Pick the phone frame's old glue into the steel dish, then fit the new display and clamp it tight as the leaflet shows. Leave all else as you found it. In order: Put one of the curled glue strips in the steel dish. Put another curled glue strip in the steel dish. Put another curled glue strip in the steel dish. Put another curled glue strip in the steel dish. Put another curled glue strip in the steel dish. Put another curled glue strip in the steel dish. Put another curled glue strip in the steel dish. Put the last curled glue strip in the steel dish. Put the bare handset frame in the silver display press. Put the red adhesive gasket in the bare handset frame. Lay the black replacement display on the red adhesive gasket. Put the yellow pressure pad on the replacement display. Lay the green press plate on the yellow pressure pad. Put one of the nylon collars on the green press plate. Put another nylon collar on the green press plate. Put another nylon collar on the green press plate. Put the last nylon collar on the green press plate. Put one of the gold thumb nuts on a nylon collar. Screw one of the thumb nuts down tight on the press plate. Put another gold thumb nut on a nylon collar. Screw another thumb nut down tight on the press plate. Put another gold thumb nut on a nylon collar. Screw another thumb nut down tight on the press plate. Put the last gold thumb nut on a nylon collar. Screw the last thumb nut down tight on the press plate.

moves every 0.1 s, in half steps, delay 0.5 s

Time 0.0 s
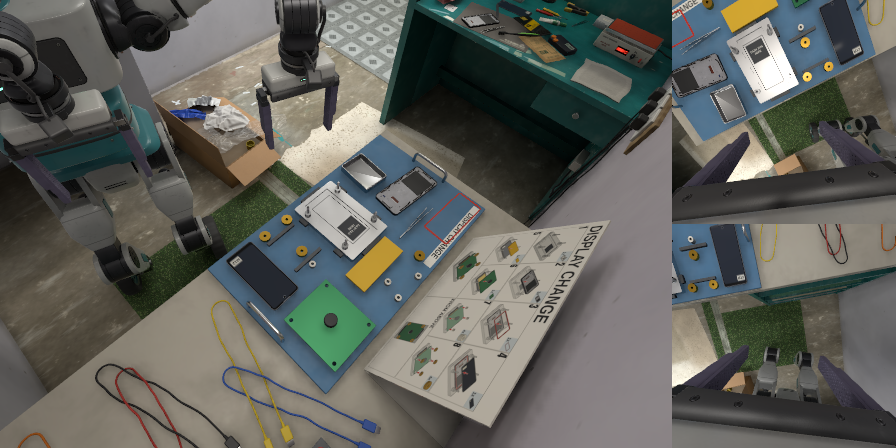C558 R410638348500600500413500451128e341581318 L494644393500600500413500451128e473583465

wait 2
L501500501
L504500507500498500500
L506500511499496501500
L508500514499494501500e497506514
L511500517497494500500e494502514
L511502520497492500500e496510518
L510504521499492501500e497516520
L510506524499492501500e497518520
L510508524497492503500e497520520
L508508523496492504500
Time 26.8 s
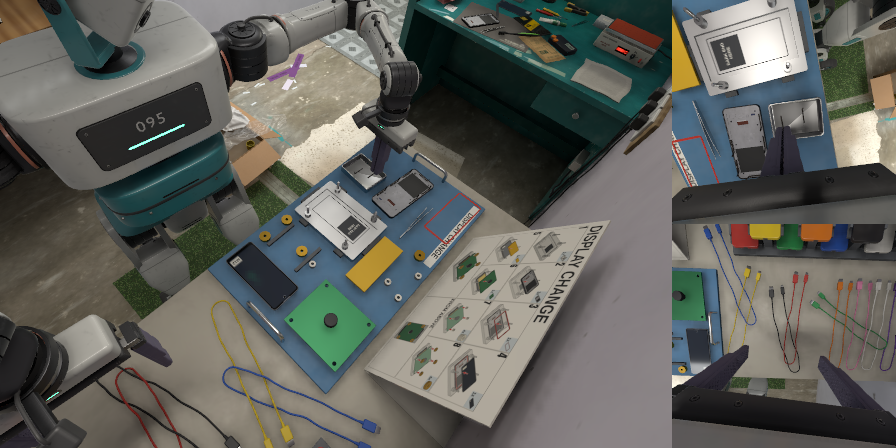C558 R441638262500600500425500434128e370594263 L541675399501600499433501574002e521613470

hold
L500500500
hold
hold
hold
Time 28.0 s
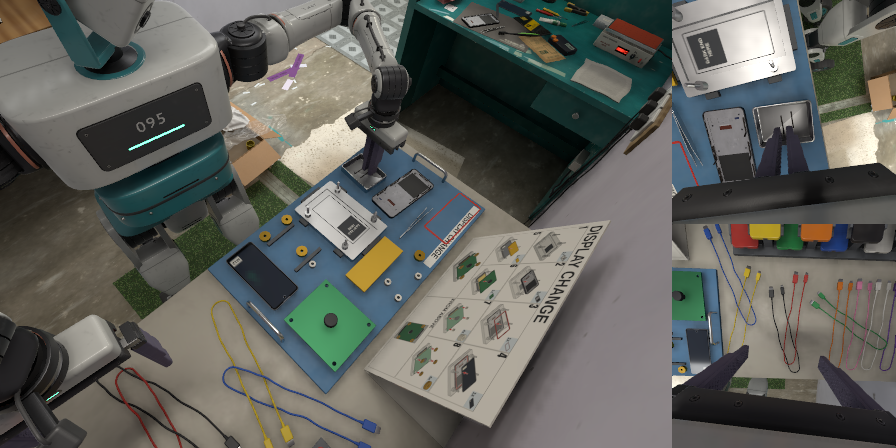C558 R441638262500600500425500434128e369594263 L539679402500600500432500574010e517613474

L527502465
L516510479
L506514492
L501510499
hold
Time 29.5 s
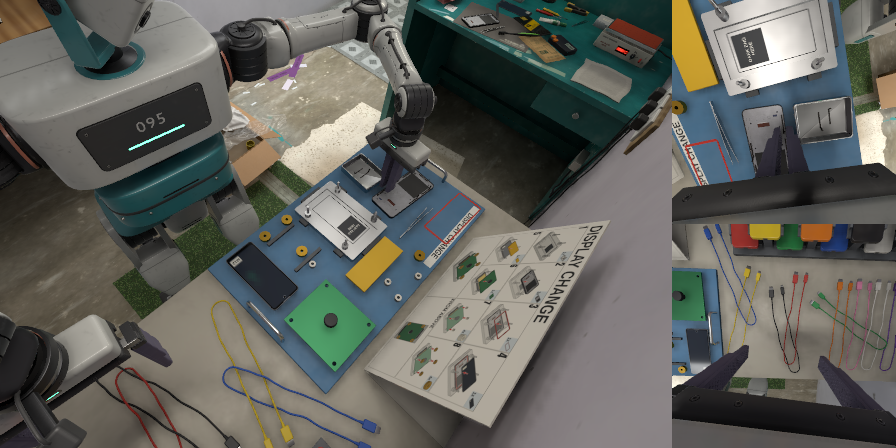C558 R441638262500600500425500434128e370594263 L549679388500600500434500575010e529614461

hold
hold
hold
hold
L499484501
L497468506
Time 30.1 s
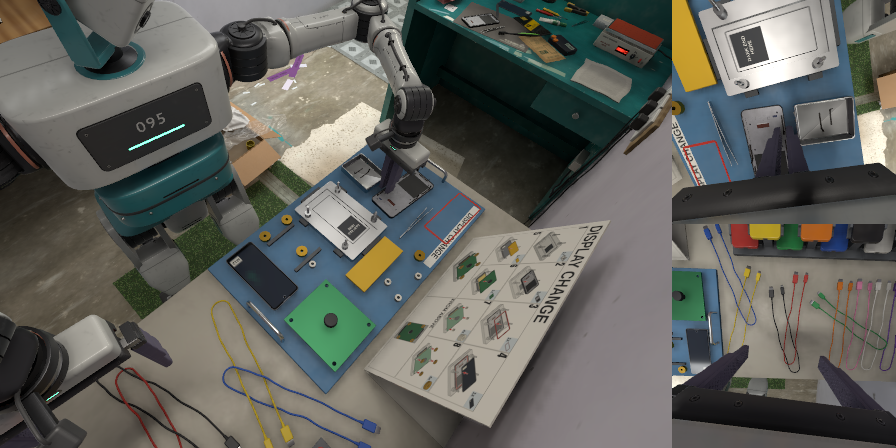C558 R441638262500600500425500434128e370594263 L549680388500600500434501575010e529614461

L490464515
L481470527
L474484534501498501500
L473500538
L480520531
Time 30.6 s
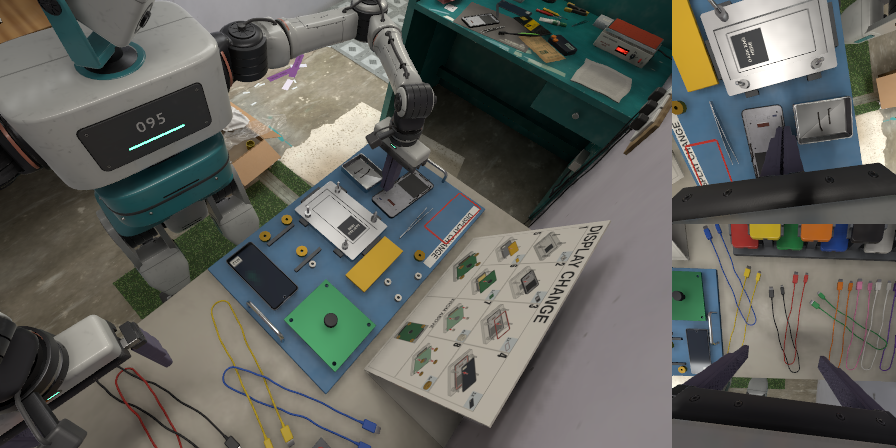C558 R441638262500600500425500434128e369594263 L549678388501600500434501575002e529614461

L487534518
L494534508
L497526503500500500510
L500516500500500500508
hold
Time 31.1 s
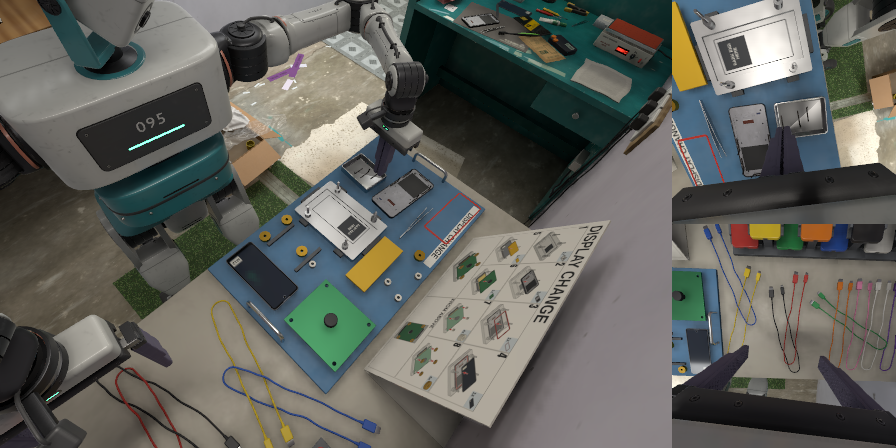C558 R441638262500600500425500434128e370594263 L543674396500600500433500574002e524613468

hold
L500498500
hold
hold
hold
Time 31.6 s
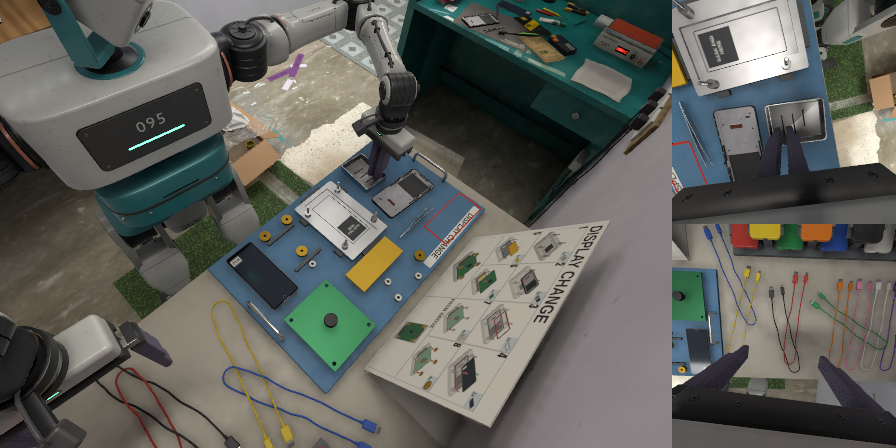C558 R441638262500600500425500434128e370594263 L542680398500600500433500574012e521613470

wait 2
L500486500
L501474499
L510474496
L520482489
L540492478
L558498468
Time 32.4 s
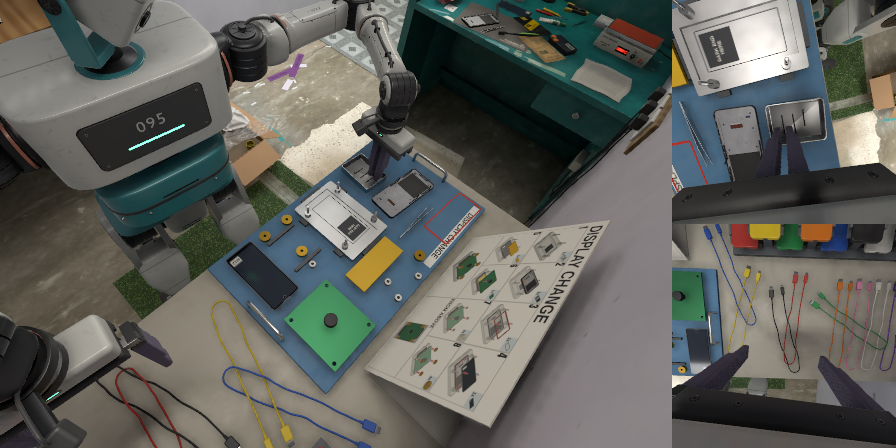C558 R441638262500600500425500434128e369594263 L542680398500600500433500574010e521613470

L567502463
L571500461499502499500e535498449
Re500496500 L571500461e530494451
L564502465
L548510475
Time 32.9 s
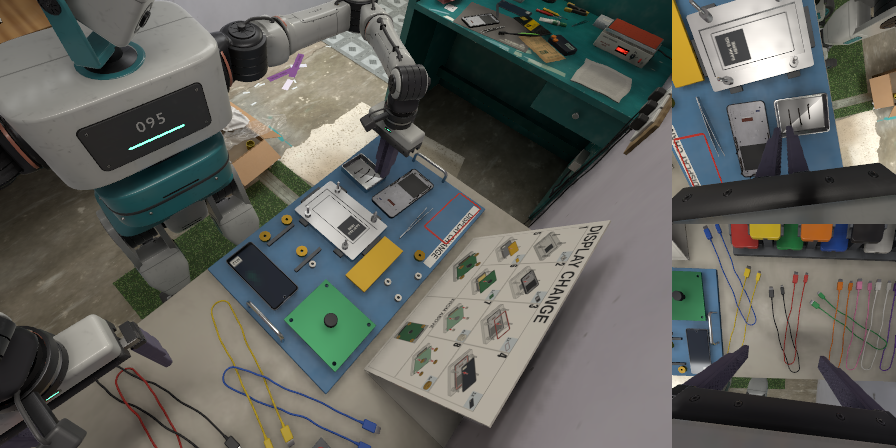C558 R441638262500600500425500434128e370594263 L547675395500600500433500574010e524613467

L528516486
L513510493
hold
L500500500
hold
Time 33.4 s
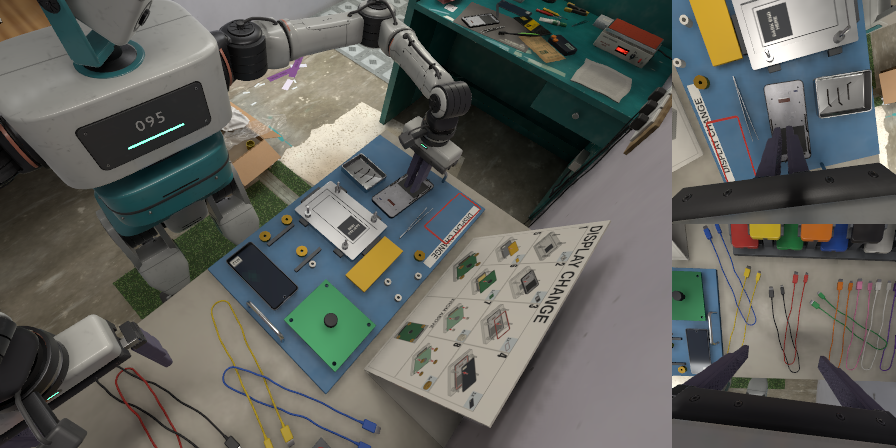C558 R441639262500600500425500434128e369593263 L566675385499600500434500575010e533613453

hold
L499508501
L497514500
L499514501
L500510500
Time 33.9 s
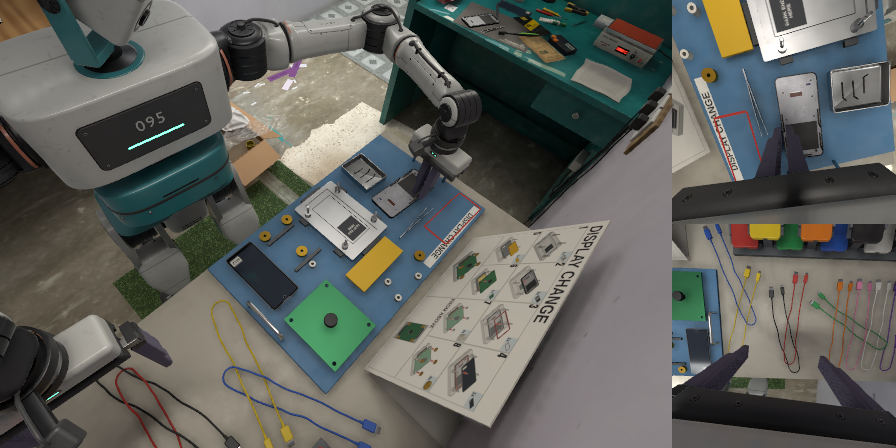C558 R441638262500600500425500434128e369593263 L570677383500600500434500575010e535613450

hold
hold
L500500500500500500490
hold
hold
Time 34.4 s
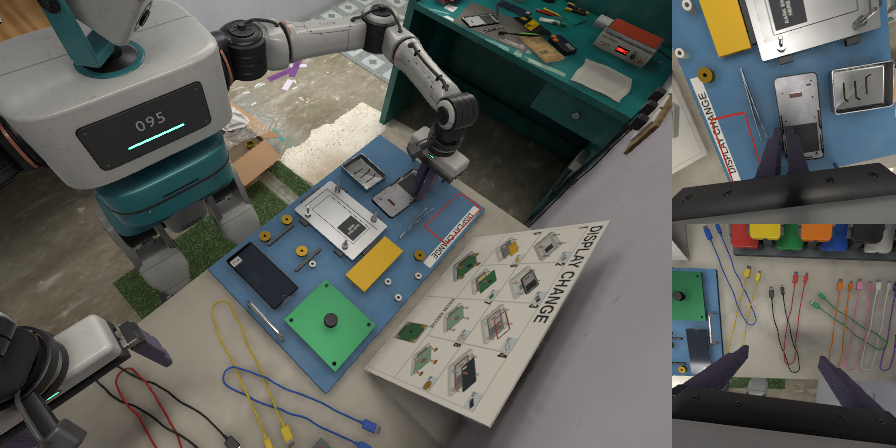C558 R441638262500600500425500434128e369593263 L569680383500600500434500575010e534614450

hold
hold
hold
L500494500
L499486501
L489478508
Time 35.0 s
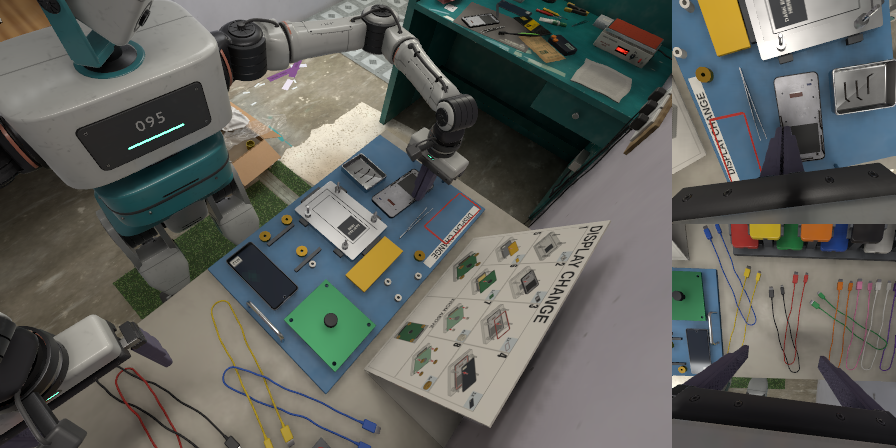C558 R441638262500600500425500434128e369593263 L569680383500600500434500575002e534614450

L473472518
L450470535
L427472549
L412482558501498501500
L407494563
L410506560e444504569
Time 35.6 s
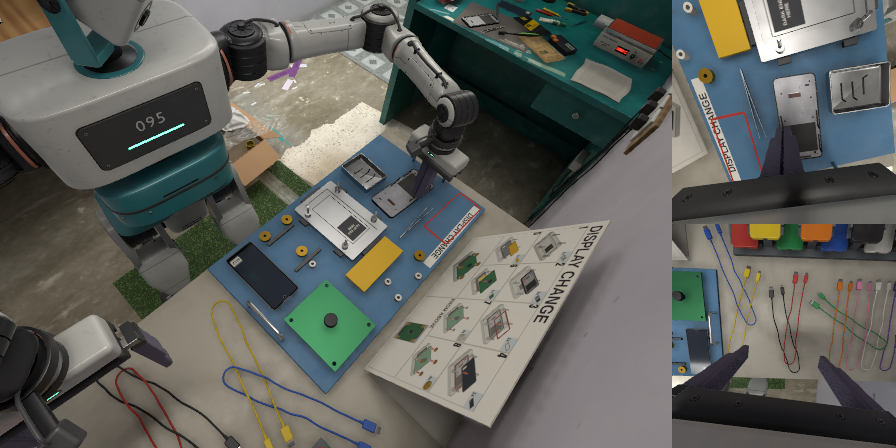C558 R441638262500600500425500434128e369593263 L568677384500600500434501575002e534613451

L419514554e444508560
L439522540e456506543
L462528524e471500528
L483528511e487498513
L496526504e497500506
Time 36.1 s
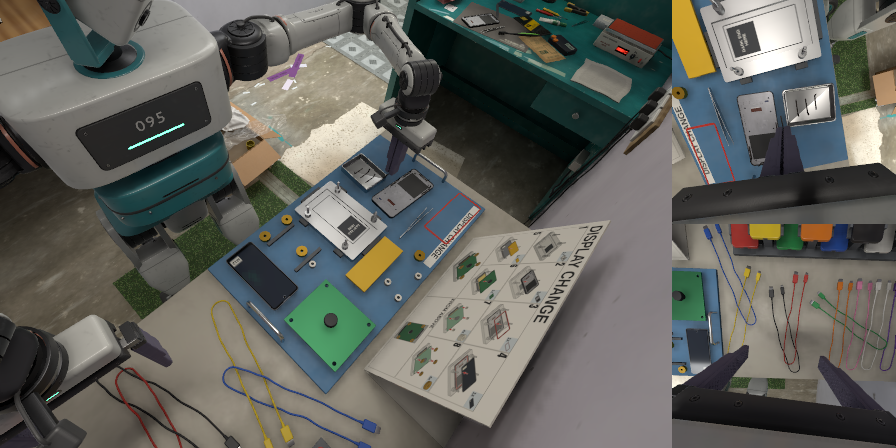C558 R441638262500600500425500434128e369593263 L549672397502600500433501574002e523612468

L500520500
L501512499500500500510
L500504500500500500508
hold
L500500500
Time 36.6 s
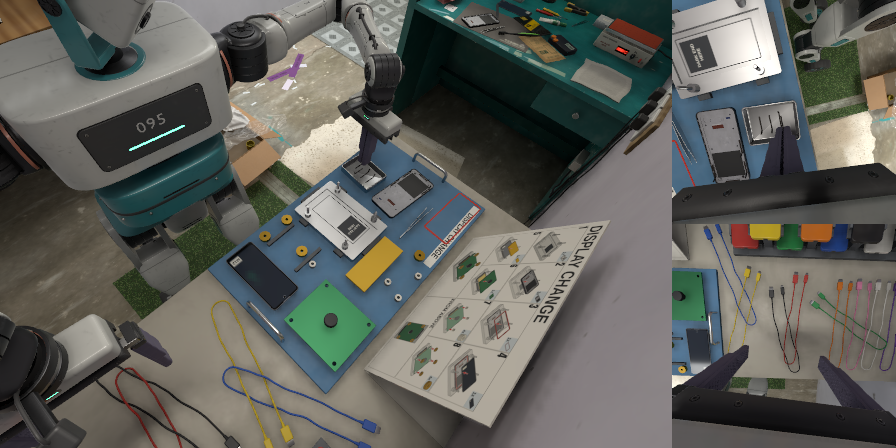C558 R441638262500600500425500434128e370594263 L535677407500600500433500574002e513613478

hold
hold
hold
hold
hold
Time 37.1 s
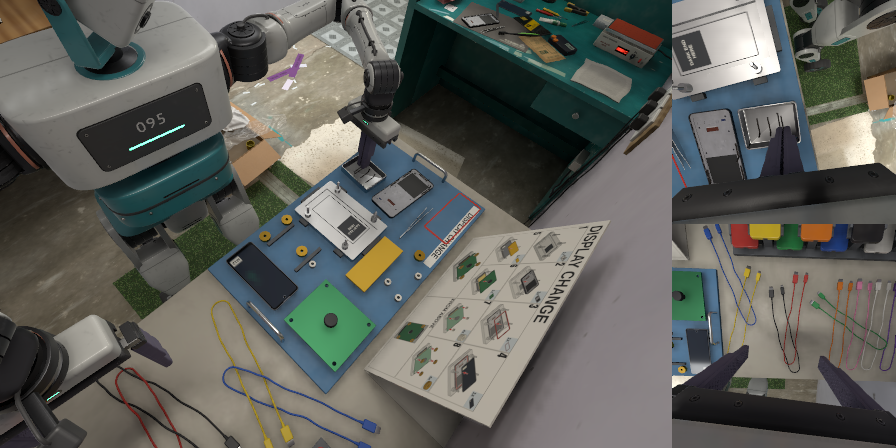C558 R441638262500600500425500434128e369594263 L535680407500600500433500574002e513613478

hold
L500484500
L501470499
L511464494
L526468489
L550482479
L570496468
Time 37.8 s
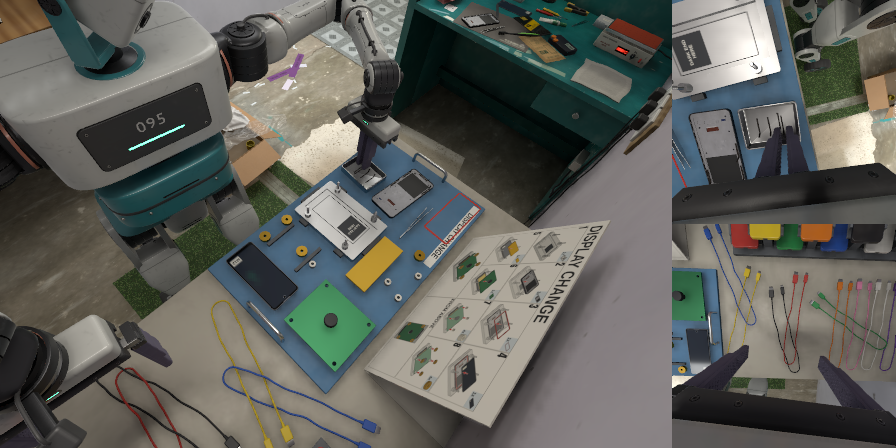C558 R441638262500600500425500434128e369594263 L535680407500600500433500574010e513613479

L578508463500502500500
L575514466
L557520475
L536522485
L516514493
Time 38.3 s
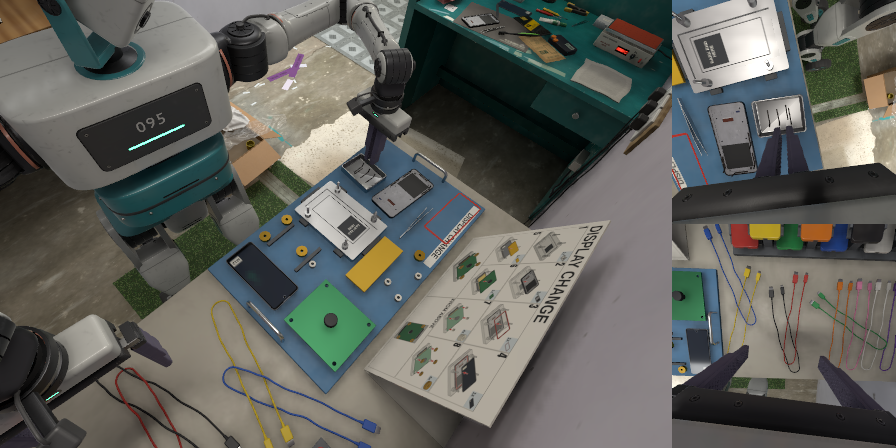C558 R441638262500600500425500434128e369593263 L541673404500600500433500574010e517613475

hold
hold
L504502501
L507504499
L504508499500502500500
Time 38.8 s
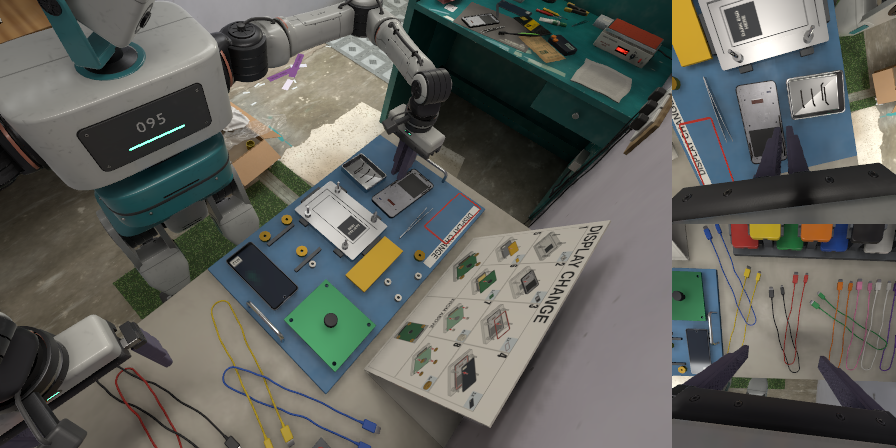C558 R441638262500600500425500434128e369593263 L557677396499600500433499575010e526613464

L500512500
L500512500
L500508500
L500504500
hold
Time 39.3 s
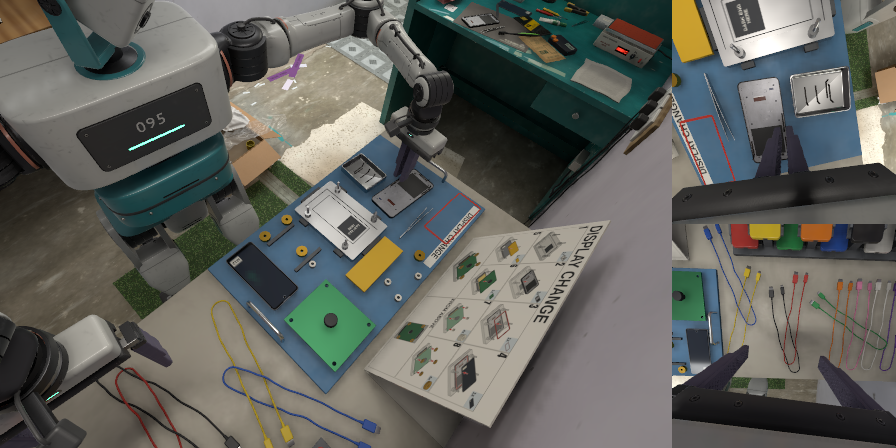C558 R441638262500600500425500434128e369594263 L559678396500600500433500575010e527613464

L500500500500500500490
hold
hold
hold
hold
